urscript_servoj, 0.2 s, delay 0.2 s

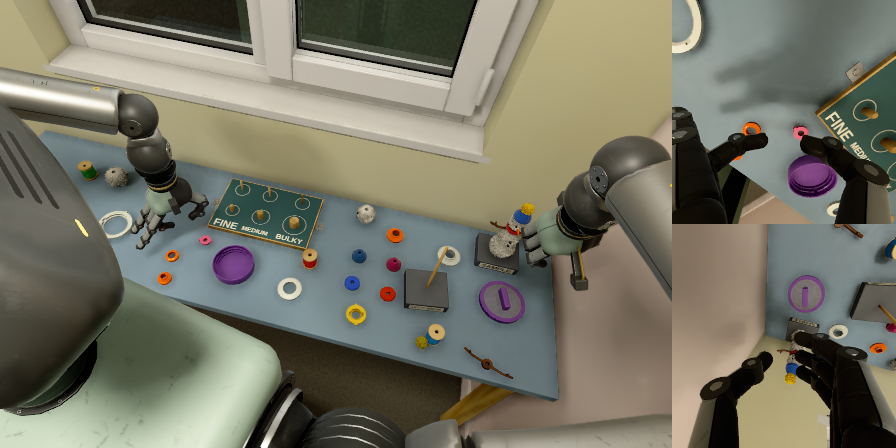R joints 125 64 -123 104 -74 -6 14, 578 -438 256, 35 -15 -93, -35 89 -28, 25, tips 0 -22 145, 23 20 147, 0 20 147, -23 20 147. L joints 98 58 -120 118 -67 -8 -69, 432 304 67, 2 0 -100, 81 -59 1, 33, tips 0 26 129, 23 -101 131, 0 -24 131, -23 -101 131. Torso joints 699. Camera 50 -213 874, 54 20 -82, 40 -91 5
servoj([2.1771, 1.1153, -2.1406, 1.8199, -1.3001, -0.0977, 0.2371]) # right
rq_move(204) # right
set_thumb([0.000, -0.022, 0.145]) # right
set_index([0.023, 0.020, 0.147]) # right
set_middle([0.000, 0.020, 0.147]) # right
set_ring([-0.023, 0.020, 0.147]) # right
servoj([1.7142, 1.0174, -2.0905, 2.0608, -1.1730, -0.1376, -1.2022]) # left
rq_move(189) # left
set_thumb([0.000, 0.026, 0.129]) # left
set_index([0.023, -0.101, 0.131]) # left
set_middle([0.000, -0.024, 0.131]) # left
set_ring([-0.023, -0.101, 0.131]) # left
set_torso([0.699])

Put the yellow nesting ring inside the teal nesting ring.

rq_move(203) # right
set_thumb([0.000, -0.023, 0.145]) # right
set_index([0.023, 0.021, 0.146]) # right
set_middle([0.000, 0.021, 0.146]) # right
set_ring([-0.023, 0.021, 0.146]) # right
servoj([1.7093, 0.9563, -2.0856, 2.0585, -1.1659, -0.1312, -1.4317]) # left
rq_move(190) # left
set_thumb([0.000, 0.025, 0.129]) # left
set_index([0.023, -0.103, 0.129]) # left
set_ring([-0.023, -0.103, 0.129]) # left
